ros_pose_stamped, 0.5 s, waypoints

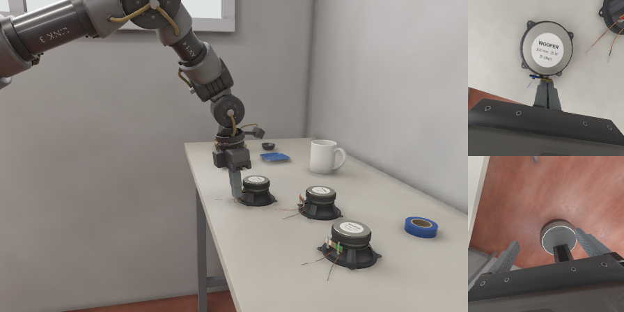R 523 68 1061, 0 0 -100, 0 -100 0, 110. L 357 736 872, 8 10 -99, 81 -58 0, 1. Camera 790 45 1192, -52 81 -27, 84 54 1
right_pose: {position: {x: 0.5228, y: 0.0683, z: 1.0613}, orientation: {x: 1.000, y: 0.000, z: 0.000, w: 0.000}}
right_gripper: {position: 0.1100}
left_pose: {position: {x: 0.3572, y: 0.7359, z: 0.8720}, orientation: {x: -0.887, y: -0.456, z: -0.057, w: 0.027}}
left_gripper: {position: 0.0011}

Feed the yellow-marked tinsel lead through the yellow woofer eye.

right_pose: {position: {x: 0.5228, y: 0.0682, z: 1.0612}, orientation: {x: 1.000, y: 0.000, z: 0.000, w: 0.000}}
left_pose: {position: {x: 0.3559, y: 0.7349, z: 0.8737}, orientation: {x: -0.887, y: -0.456, z: -0.056, w: 0.029}}
left_gripper: {position: 0.0091}
